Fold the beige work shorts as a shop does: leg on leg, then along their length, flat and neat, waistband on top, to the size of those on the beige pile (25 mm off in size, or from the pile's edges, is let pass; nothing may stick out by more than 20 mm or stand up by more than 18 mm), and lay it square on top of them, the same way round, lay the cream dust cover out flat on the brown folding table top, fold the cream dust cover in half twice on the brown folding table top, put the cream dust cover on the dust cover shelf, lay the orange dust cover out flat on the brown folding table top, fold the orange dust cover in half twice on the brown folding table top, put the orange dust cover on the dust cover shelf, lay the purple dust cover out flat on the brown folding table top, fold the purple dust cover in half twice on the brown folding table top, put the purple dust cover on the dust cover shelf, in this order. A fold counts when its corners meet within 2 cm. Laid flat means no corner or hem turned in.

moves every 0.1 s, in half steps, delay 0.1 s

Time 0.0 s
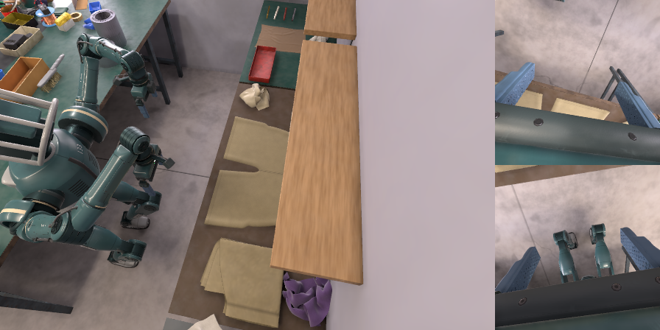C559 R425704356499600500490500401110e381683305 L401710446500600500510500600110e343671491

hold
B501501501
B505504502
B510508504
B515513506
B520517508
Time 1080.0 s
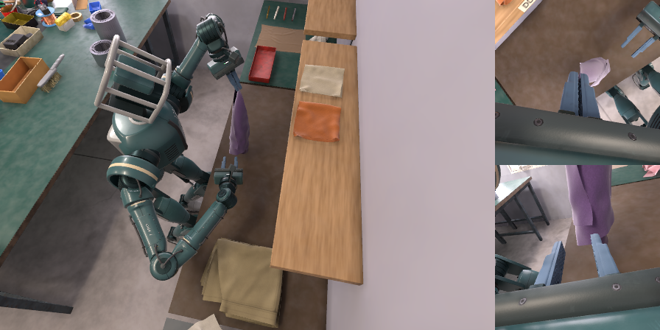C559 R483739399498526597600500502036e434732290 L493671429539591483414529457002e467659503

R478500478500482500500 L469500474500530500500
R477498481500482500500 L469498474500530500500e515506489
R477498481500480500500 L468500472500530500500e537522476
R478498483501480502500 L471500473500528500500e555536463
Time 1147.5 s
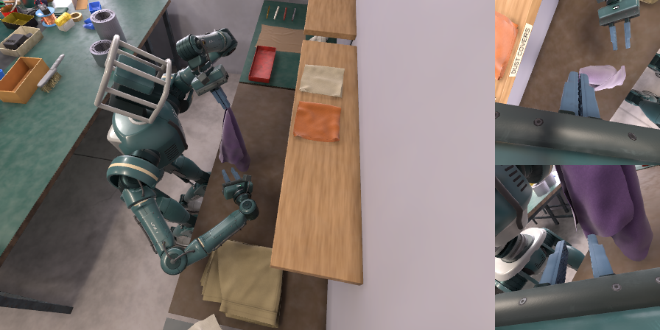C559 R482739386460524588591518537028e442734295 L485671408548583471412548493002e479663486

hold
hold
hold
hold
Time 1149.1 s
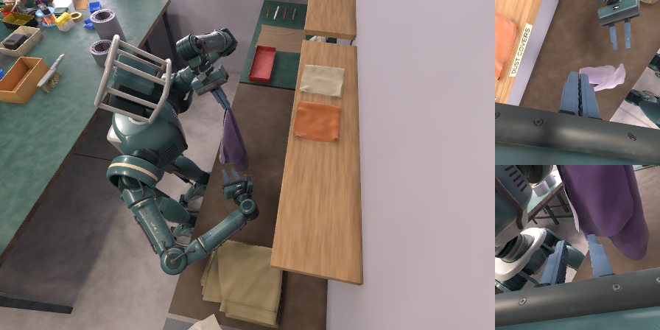C559 R482739386460524588591518537028e442734295 L485671408548583471412548493002e479663486

hold
hold
hold
hold
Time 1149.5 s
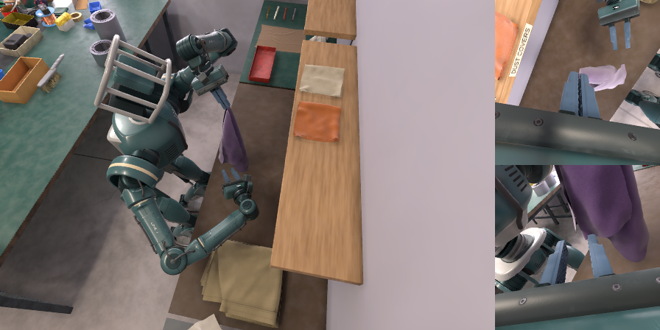C559 R482739386460524588591518537028e442734295 L485671408548583471412548493002e479663486

hold
hold
hold
hold
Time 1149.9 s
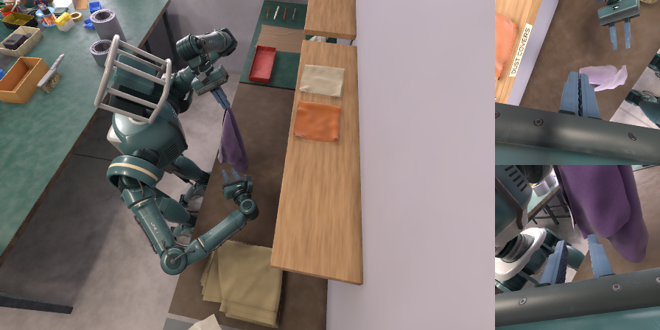C559 R482739386460524588591518537028e442734295 L485671408548583471412548493002e479663486

hold
hold
hold
hold
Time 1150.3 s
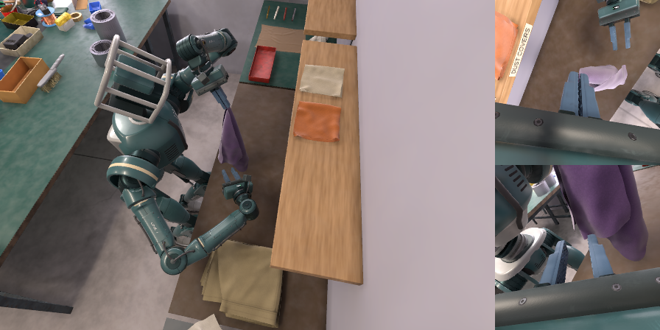C559 R482739386460524588591518537028e442734295 L485671408548583471412548493002e479663486

hold
hold
hold
hold
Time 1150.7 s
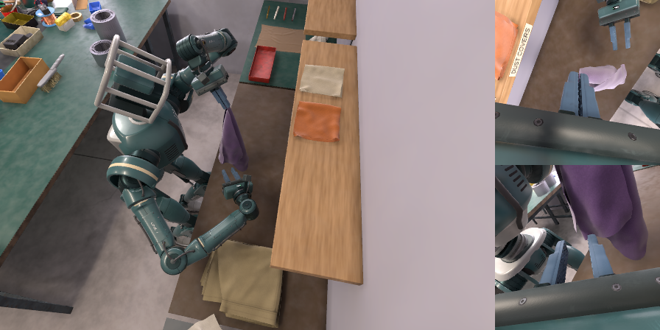C559 R482739386460524588591518537028e442734295 L485671408548583471412548493002e479663486

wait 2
R495502507500500500496
R491504517
R487506526500500500496
R485508534
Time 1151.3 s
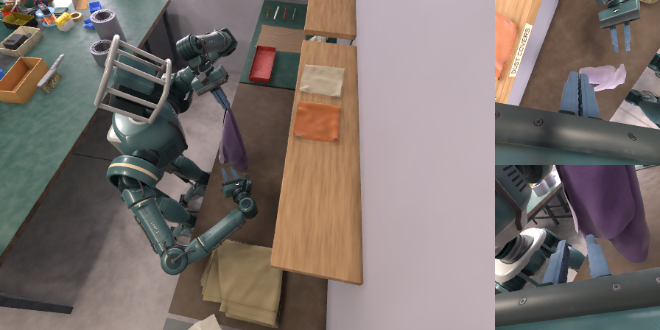C559 R480740389460524588591518537024e442735296 L485671408548583471412548493002e479663486

R483508538
R482508536
R484508532
R486508527500500500503
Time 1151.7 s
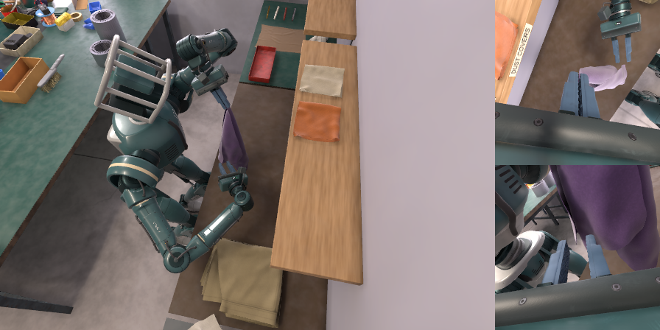C559 R476742397460524588591518537024e444737297 L485671408548583471412548493002e479663486

R489506520
R494504513500500500497
R497502506
R499500503
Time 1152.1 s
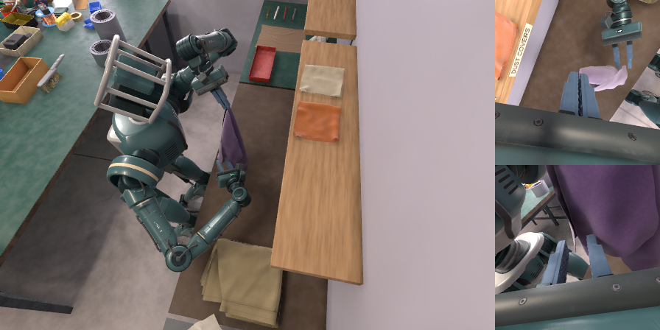C559 R474743400460524588591518537022e444738298 L485671408548583471412548493002e479663486

hold
hold
hold
hold
hold
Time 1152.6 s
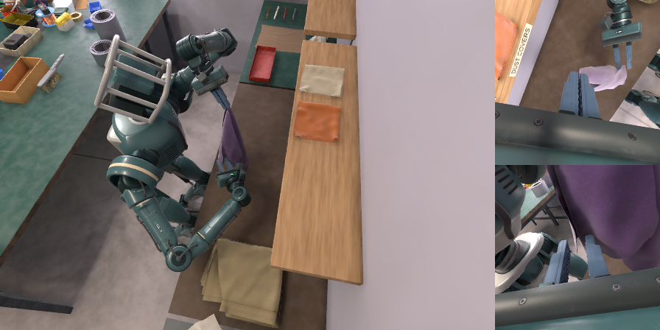C559 R474743400460524588591518537022e444738298 L485671408548583471412548493002e479663486

hold
R500500500500500500496
hold
R501500502500500500496
hold
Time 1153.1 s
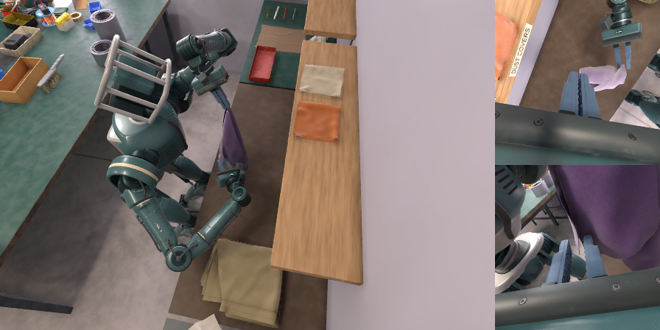C559 R474743400460524588591518537014e444738298 L485671408548583471412548493002e479663486

R500500500500500500496
hold
R500500500500500500497
hold
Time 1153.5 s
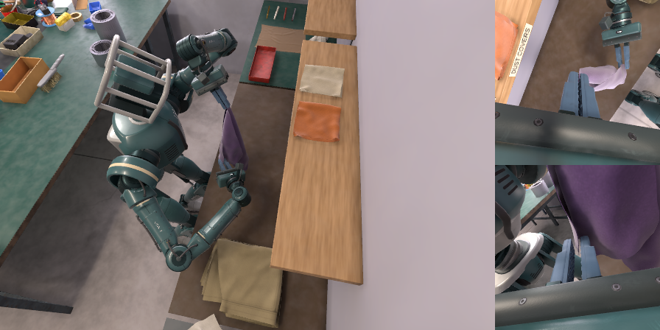C559 R474743400460524588591518537005e444738298 L485671408548583471412548493002e479663486

R500500500500500500497
hold
hold
hold
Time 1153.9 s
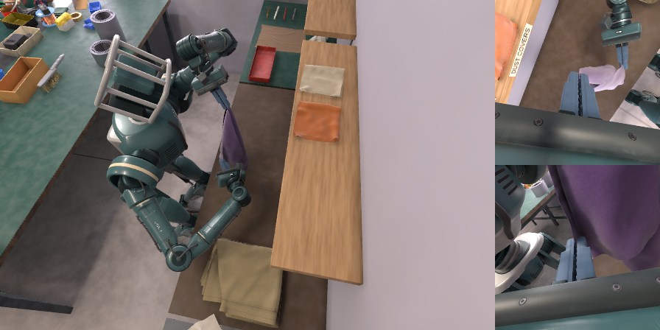C559 R474743400460524588591518537002e444738298 L485671408548583471412548493002e479663486

hold
R501500502500500500506
hold
hold
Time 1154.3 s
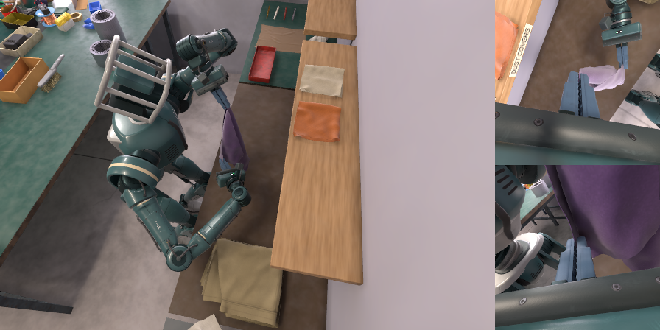C559 R475743400460524588591518537002e445738299 L485671408548583471412548493002e479663486

hold
R501500502
hold
hold
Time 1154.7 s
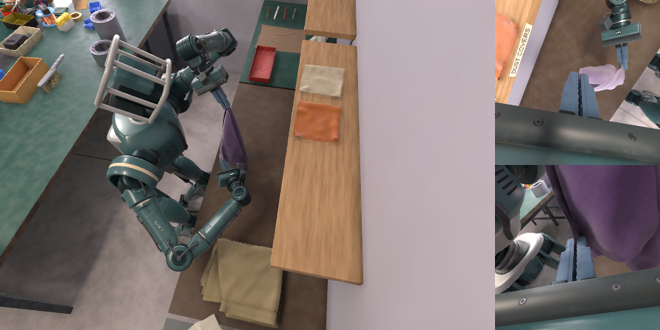C559 R475743401460524588591518537002e445738299 L485671408548583471412548493002e479663486

hold
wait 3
R499500498499502498500 L499500503498494501500
L501500506495488503500e490490510
R496496498496502498500 L501500509492480507500e481484520
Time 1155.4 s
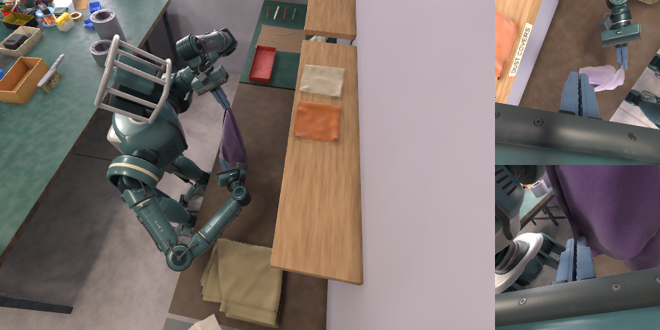C559 R475743400461525589592517536002e444738298 L485671409548583472412547490002e478662487

R496496498494504497500 L500498512490476510500e484486516
R496496498493506495500 L498498513488474511500
R496496498495504496500 L499500514488472511500
R496496498495504496500 L499500514490472510500
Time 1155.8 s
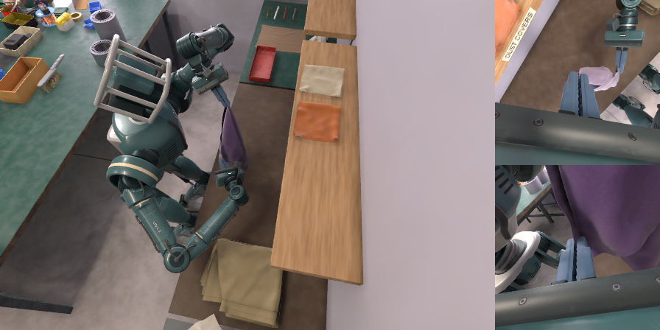C559 R474742400464530589593516532002e443735296 L485671411547584474413539470002e476660490

R496494498495504496500 L499500514490472510500
R496494498495504496500 L499500514490472510500e482490517
R498494497494504497500e496480489 L499500514488472511500e474484522
R496494498493506495500 L497500515488474511500e481488520
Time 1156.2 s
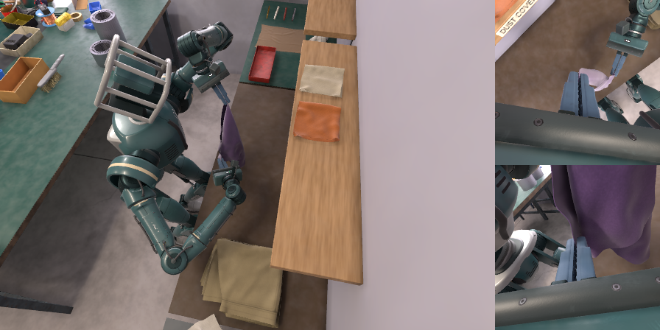C559 R473741399468534588595514529002e442732294 L484671414545586477419529449002e472658493

R496492498494506494500 L499502514490474510500e489494513
R495494496495504496500 L499502514490472510500
R497494495494504497500 L498500513490472510500
R496492498494504497500 L497500515488472511500
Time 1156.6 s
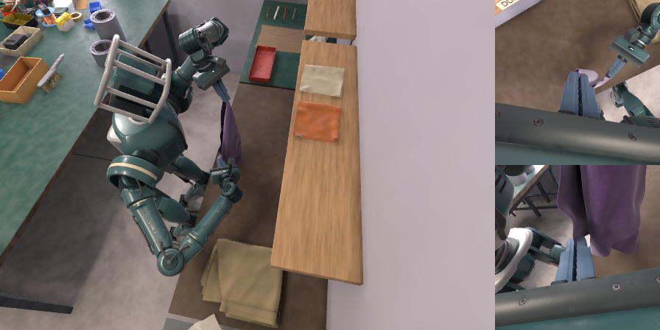C559 R472739398472539588596512525002e441729292 L484671418543588478429518431002e470657496

R496492498495504496500 L497500515488472511500
R495492496494504497500 L498500517490474510500
R494492494491506496500 L498500517491472508500
R495492496491506496500 L499502519491470508500
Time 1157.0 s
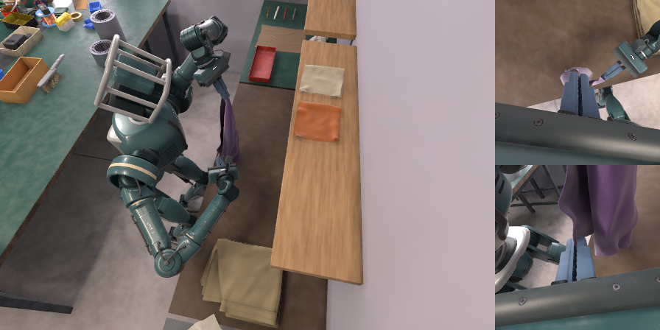C559 R471738398476544587597511521002e439726291 L483671421540589479444506417002e469658498

R495492496493506495500 L499502519491472508500e487498517
R494492494493506495500 L499504519491472508500e488498519
R494492494491504496500 L498502520491472508500e489500518
R494492494491504496500 L498504520489472509500
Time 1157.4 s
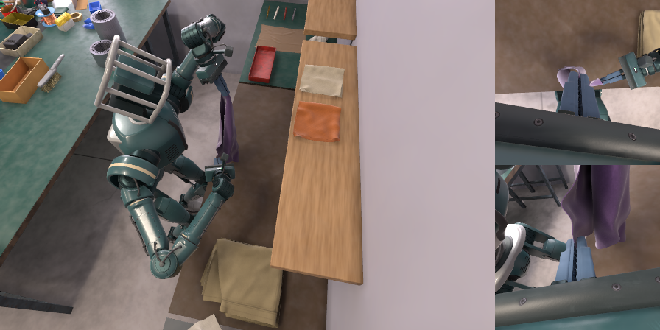C559 R470736397482550585598508516002e438722289 L483672425540590482464497407002e467657502

R494490494492506498500 L498504520489472509500
R494488494494506497500 L498504520491472508500
R494488494493506495500 L496504521491470508500
R494488494491506496500 L497504518491470508500
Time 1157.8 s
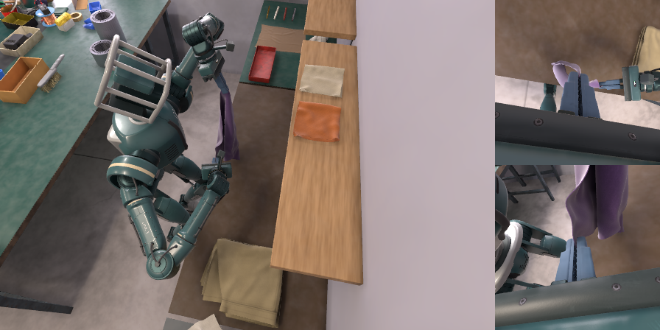C559 R469734395487556582599506511002e436719288 L482673429538591483485488402002e465658506

R496488493491504496500 L497504518491472508500
R498486492491506496500 L498506517491472508500e487500517
R498484492488508495500 L499506519491472508500
R498480489484508493500 L498506520491470508500
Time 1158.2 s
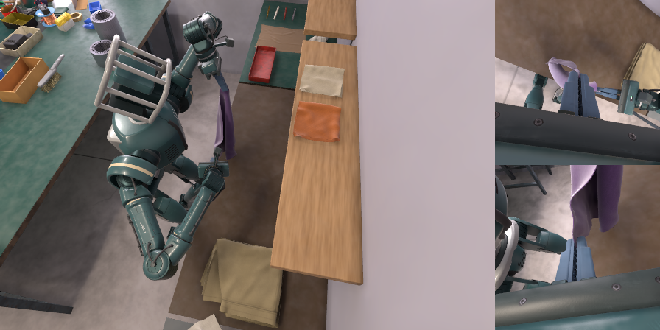C559 R468731394493562578600504506002e436714287 L482674433536592484508480402002e463659509

R501476486482508489500 L499506519491470505500
R499472482481510490500 L499508519491470505500
R498470480481510490500 L497508518491470505500
R501468481481510490500 L497510518491472505500
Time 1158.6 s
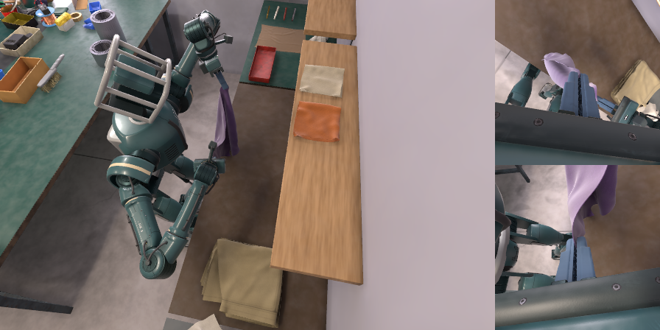C559 R468725390503572569600497499002e436707287 L481676437536592486531474408002e461660512

R501466481481510490500 L498512517492470507500
R501466481481510490500 L498512517492470507500e486502515
R500466479480510489500 L498512517491470505500
R499466482480510489500 L498512517491470505500
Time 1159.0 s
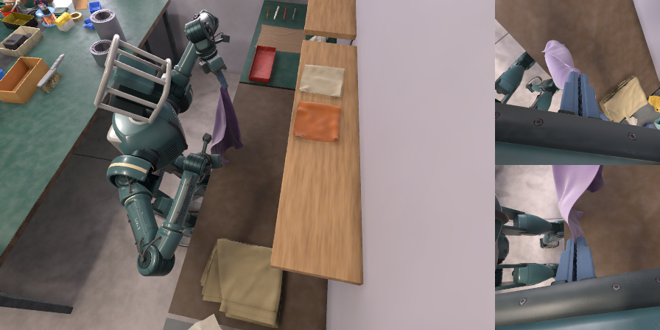C559 R468718386514581557599488493002e436699289 L481678441535593488551470420002e458661516

R499466487481510490500e503454510 L497514515491472505500
R498468489482508492500e508456514 L496514514490472506500
R495468491483508494500e512462516 L494516513491472508500
R494468494482508497500e514460520 L491524512489472509500
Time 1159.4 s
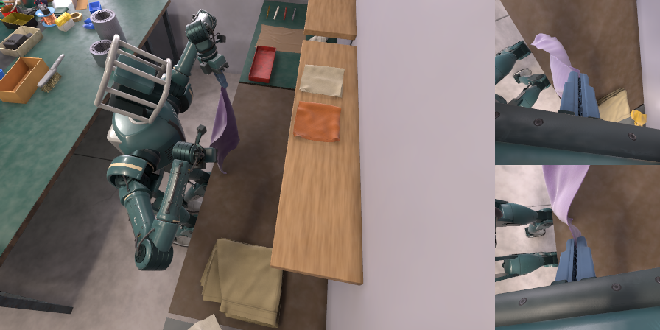C559 R468710383524587542597479488002e438690292 L480682445533594489571467437002e457662519

R490466494483508498500 L489530513487472510500
R488464495481508499500 L487532514485474511500
R485464495481506499500 L485532511486474512500
R485468495481506499500 L484532509488474511500
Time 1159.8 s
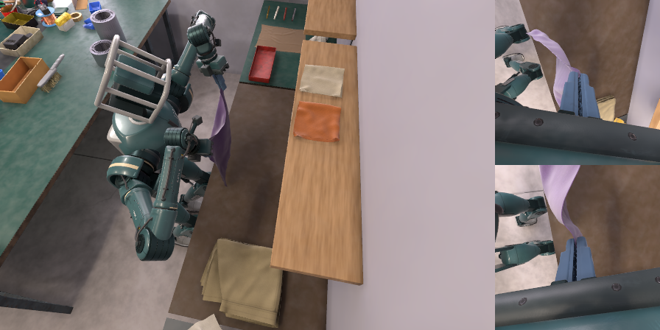C559 R465703382527591530596476485002e441681297 L478688447529594486583467454002e455667524

R484474496483508498500 L482530508488474511500
R482480497483508498500 L480526509487474510500
R480486498484506500500 L477522509488474511500
R466494501488504507500 L467522510495482515500
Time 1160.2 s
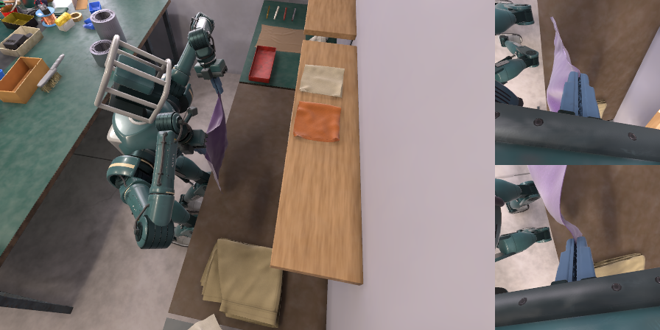C559 R462697381530594516595473484002e441673302 L474694449525595482592471475002e453671528

R452502505495502515500 L454524513500490516500
R448504507498502517500 L448518514502494515500
R454504508499502514500e494486506 L451510512504498514500
R465504507499500510500 L462506506503498512500
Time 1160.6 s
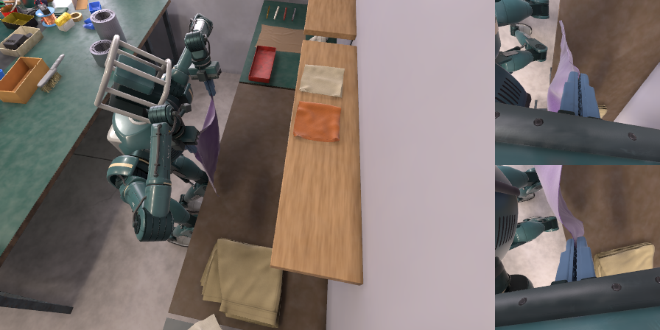C559 R452698382521597511597481483002e441669304 L464698451516597483597481483002e451673531

R475504505500500507500 L476504502
R488504503 L488502500500500504500
L496500500
hold
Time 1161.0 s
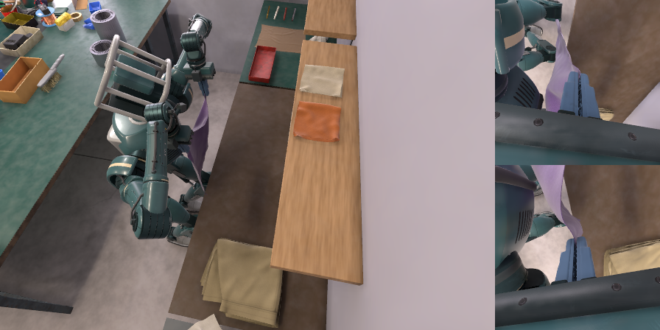C559 R447698382517598511597485482002e441668305 L459699452511598484598486483002e450673531

hold
hold
hold
hold
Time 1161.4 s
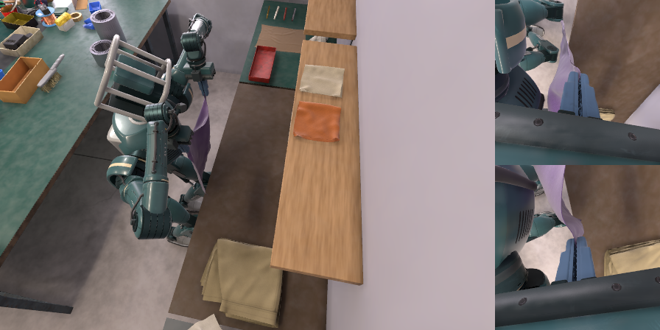C559 R447698382517598511597485482002e441669305 L459699452511598484598486483002e450673531

hold
hold
hold
hold
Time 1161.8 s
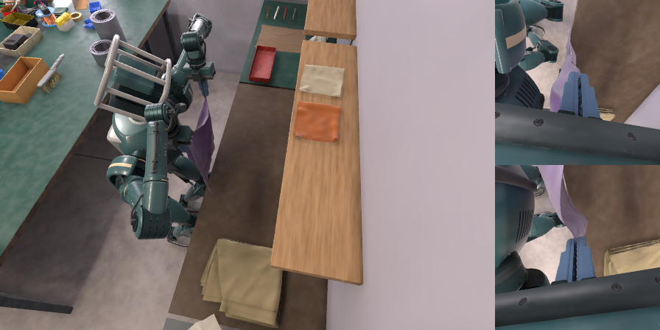C559 R447698382517598511597485482002e441669305 L459699452511598484598486483002e451673531

hold
hold
hold
hold
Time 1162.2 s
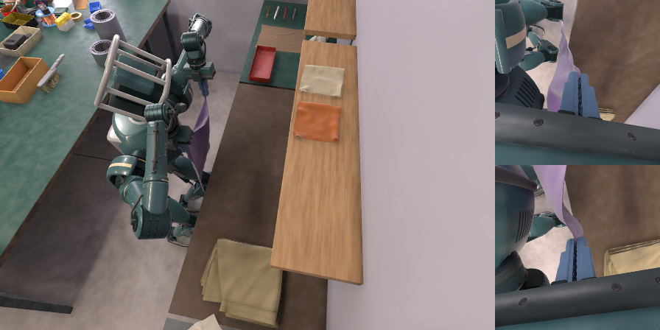C559 R447698382517598511597485482002e441669305 L459699452511598484598486483002e451673531

hold
hold
hold
hold
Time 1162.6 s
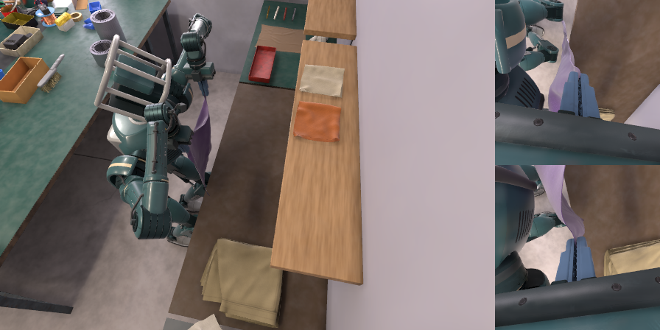C559 R447698382517598511597485482002e441669305 L459699452511598484598486483002e451673531

hold
hold
hold
hold
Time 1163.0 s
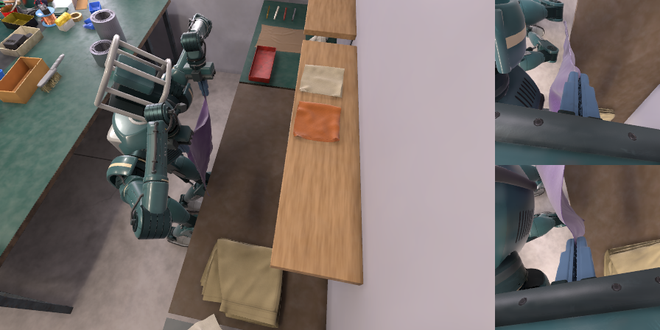C559 R447698382517598511597485482002e441669305 L459699452511598484598486483002e451673531

hold
hold
hold
hold
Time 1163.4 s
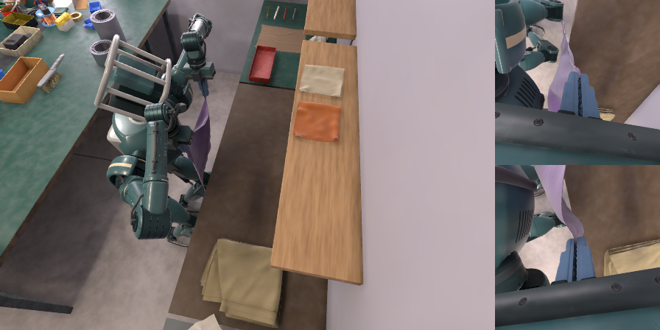C559 R447698382517598511597485482002e441669305 L459699452511598484598486483002e450673531

hold
hold
hold
hold
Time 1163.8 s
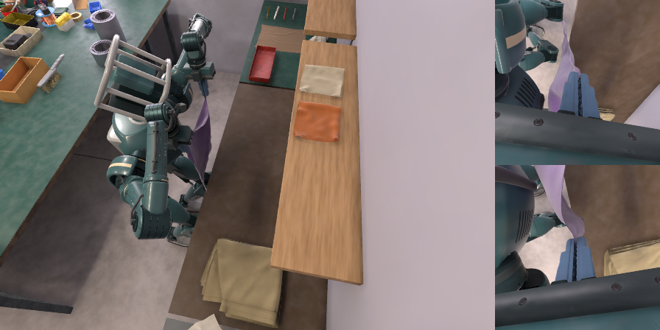C559 R447698382517598511597485482002e441669305 L459699452511598484598486483002e450673531

hold
hold
hold
hold
